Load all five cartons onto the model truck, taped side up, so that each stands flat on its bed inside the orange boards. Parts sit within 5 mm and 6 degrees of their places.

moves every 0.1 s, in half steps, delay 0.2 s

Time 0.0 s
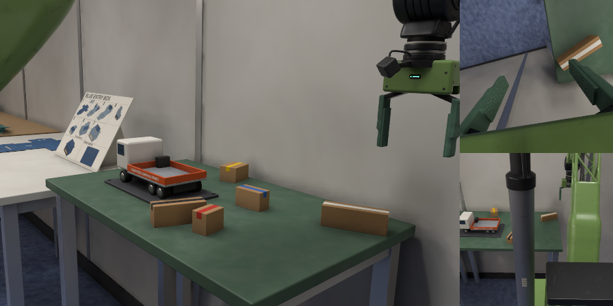C511 R575533424500600500434500575104e505395370

hold
B500502499
B500506498
B500511496
B500517495
B500523493
B500529491
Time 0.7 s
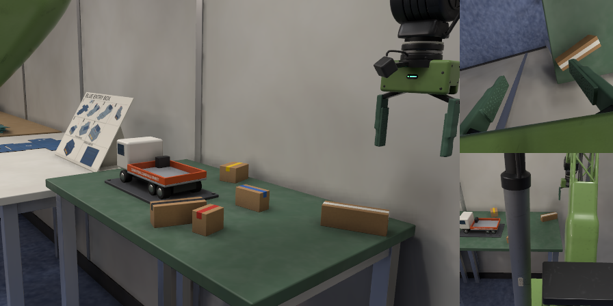C511 R574533425500600500435500576104e504395371

B499534488
B499538487
B499543486
B498548484
B497552482
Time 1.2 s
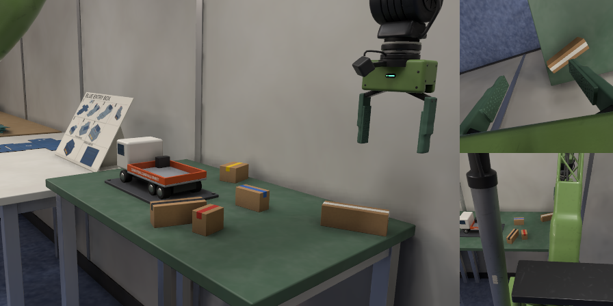C511 R567533432500600500438500578104e496395380

B496556481
B495559481
B494562480
B493565478
B492567477
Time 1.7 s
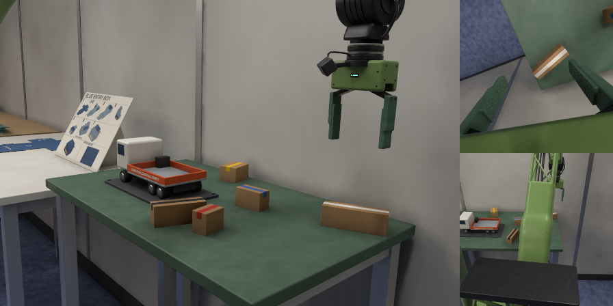C511 R555533443500600500443500582104e481395395

B490568477
B488569477
B487570477
B486570477
B485570477
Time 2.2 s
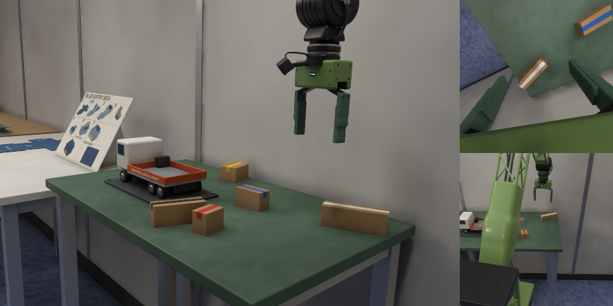C511 R539533455500600500451500587104e461395414

B484569477
B483567477
B483564478
B482562478
B481559479
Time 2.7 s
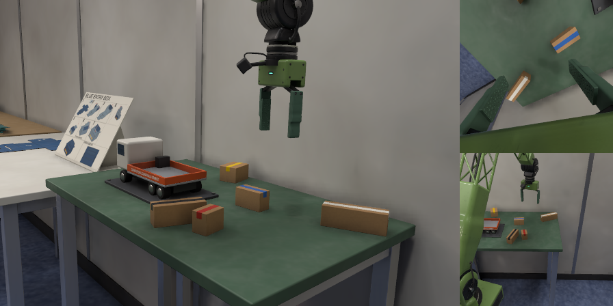C511 R521533468500600500459500591104e440395434

B481556481
B482553482
B483549483
B483544484
B484540486
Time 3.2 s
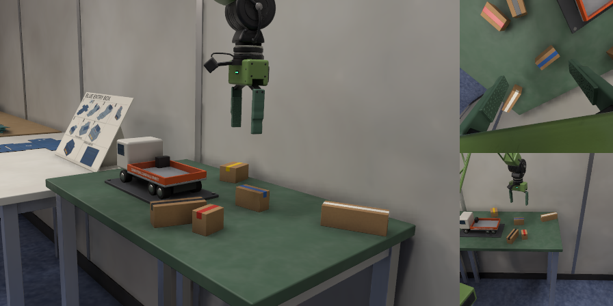C511 R504533478500600500465500594104e421395451

B486536487
B488530489
B489525491
B491520492
B493515494
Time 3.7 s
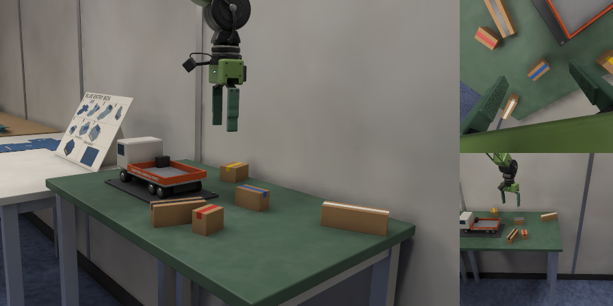C511 R493533484500600500470500595104e408395462

B495510496
hold
hold
hold
hold
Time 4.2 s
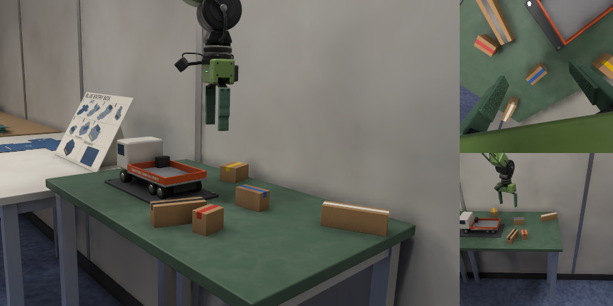C511 R489533486500600500472500596104e403395466

hold
hold
R492504489500498500496
R482510473500498500486
R470518455500496500500
R462528444500494500480
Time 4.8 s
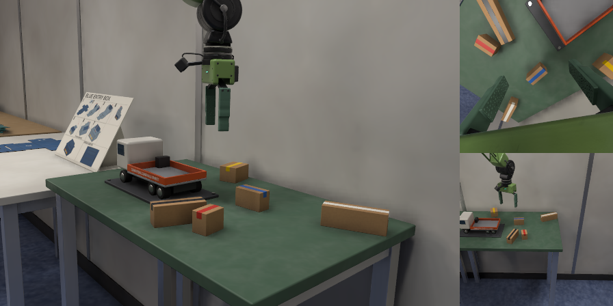C511 R489533485500600500471500596104e403395466

R456540431500494500500
R450548426500494500483
R453554432500494500500
R462554444500494500491
R472550457500494500500
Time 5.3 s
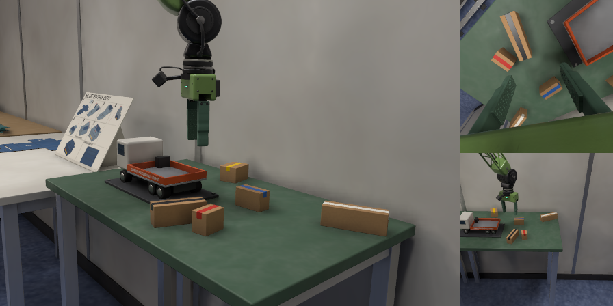C511 R478543469500600500466500594070e402393458

R480544471
R488534484498498500500
R495528493
R498514498500498500500
hold
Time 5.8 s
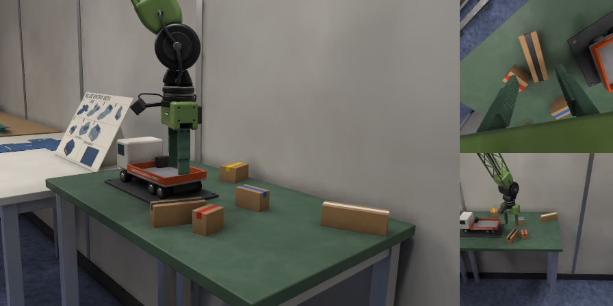C511 R471555459500600500462500593061e406396453

hold
hold
R502512500
R504526501
R504544501
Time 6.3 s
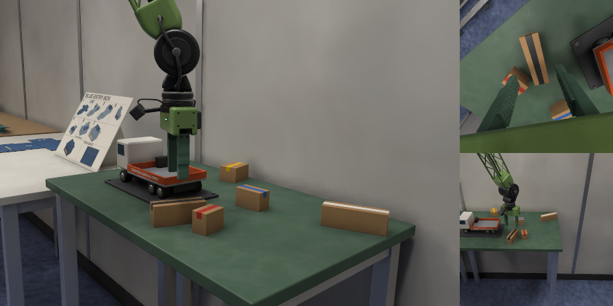C511 R471557458500600500462500592061e407397453

R500552500
R500552500
R500544500
R500538500
R500534500
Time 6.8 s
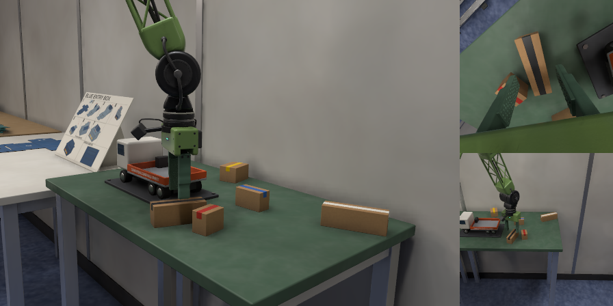C511 R471568459500600500462500592061e416403453

R500528500
R500520500
hold
R500502500
R500500500500500500467
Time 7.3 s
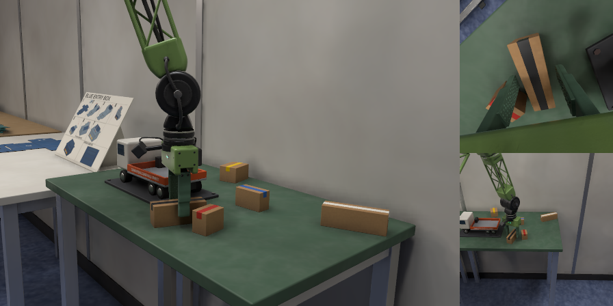C511 R471576459500600500462500592061e422408454

hold
hold
hold
hold
hold
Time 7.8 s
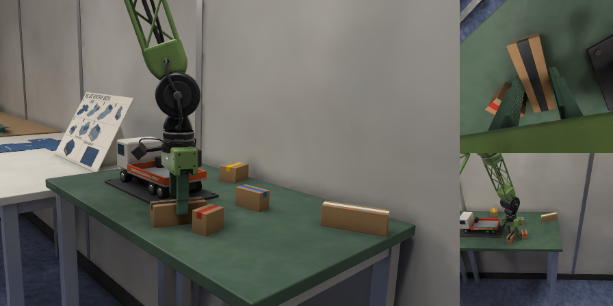C511 R471577459500600500462500592037e422409454

hold
hold
R500486502500498500500
R499470504500496500500
R498452512500494500500
R499442522500490500500
